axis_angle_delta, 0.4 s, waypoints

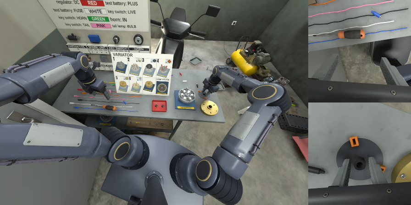R 622 -225 18, 0 0 -100, -82 -57 0, 34. L 273 403 202, 0 0 -100, -3 -100 0, 80. Base. Head 17 59. Camera 38 20 675, 50 15 -85, 29 -96 0

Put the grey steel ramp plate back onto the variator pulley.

right rotation: -0.04 0.18 0.98 0.5; gripper: 2.2
left position: 0.0 0.0 0.0
base: 0.0 0.0 0.0
